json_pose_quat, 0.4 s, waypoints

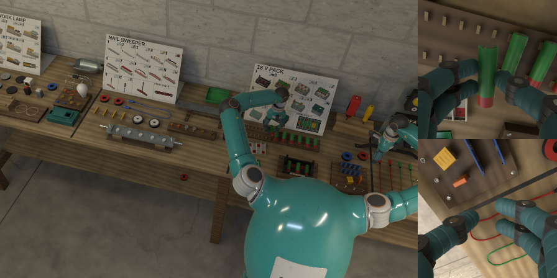R 424 -300 166, 0 0 -100, 91 -41 0, 15, tips 0 -17 145, 12 16 147, -12 16 147. L 561 168 67, 0 -1 -100, 19 -98 1, 14, tips 0 15 146, 12 -16 147, -12 -15 147. Base. Camera -785 262 1485, 64 11 -76, 23 -97 6
{"right": {"position": [0.424, -0.300, 0.166], "rotation": [0.001, 0.840, 0.543, -0.001], "gripper": 0.015, "thumb": [0.000, -0.017, 0.145], "index": [0.012, 0.016, 0.147], "middle": [-0.012, 0.016, 0.147]}, "left": {"position": [0.561, 0.168, 0.067], "rotation": [0.004, 0.995, 0.097, -0.003], "gripper": 0.014, "thumb": [0.000, 0.015, 0.146], "index": [0.012, -0.016, 0.147], "middle": [-0.012, -0.015, 0.147]}, "base": [0.000, 0.000, 0.000]}

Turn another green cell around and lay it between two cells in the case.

{"right": {"index": [0.012, 0.015, 0.147], "middle": [-0.012, 0.015, 0.147]}, "left": {"position": [0.520, 0.137, 0.080], "rotation": [-0.001, 0.901, 0.434, -0.008], "gripper": 0.001, "thumb": [0.000, 0.007, 0.143], "index": [0.012, -0.011, 0.145], "middle": [-0.012, -0.010, 0.144]}}
